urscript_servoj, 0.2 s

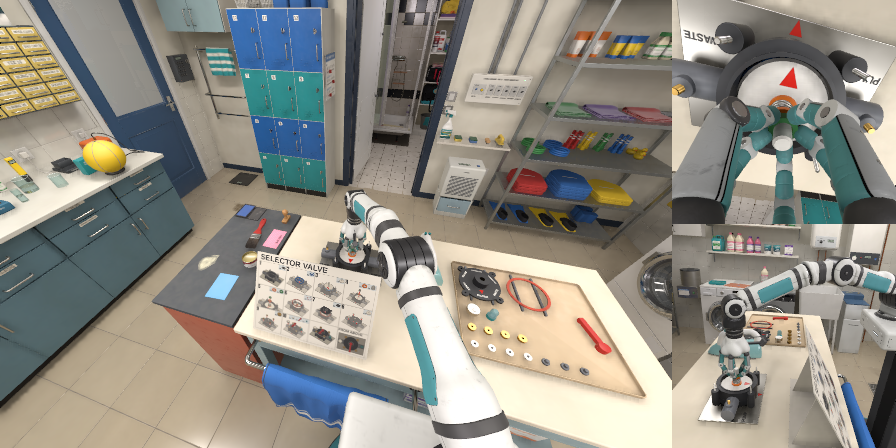R joints -26 67 44 0 69 -25, 719 322 109, -1 0 -100, 64 77 0, 23, tips 0 -20 146, 18 -6 146, 11 15 146, -12 17 146, -19 -6 146. Torso joints 767. Base. Head 15 41. Camera 25 211 860, 72 19 -66, 26 -97 0
servoj([-0.4512, 1.1743, 0.7712, 0.0073, 1.1979, -0.4290])
rq_move(217)
set_thumb([0.000, -0.020, 0.146])
set_index([0.018, -0.006, 0.146])
set_middle([0.011, 0.015, 0.146])
set_ring([-0.012, 0.017, 0.146])
set_little([-0.019, -0.006, 0.146])
set_torso([0.767])
set_base([0.000, 0.000, 0.0000])
set_head([0.2633, 0.7222])

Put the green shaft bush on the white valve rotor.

servoj([-0.4497, 1.1717, 0.7771, 0.0072, 1.1945, -0.4305])
rq_move(241)
set_thumb([0.000, -0.010, 0.141])
set_index([0.005, 0.001, 0.139])
set_middle([0.005, 0.004, 0.140])
set_ring([-0.003, 0.003, 0.137])
set_little([-0.005, 0.000, 0.139])
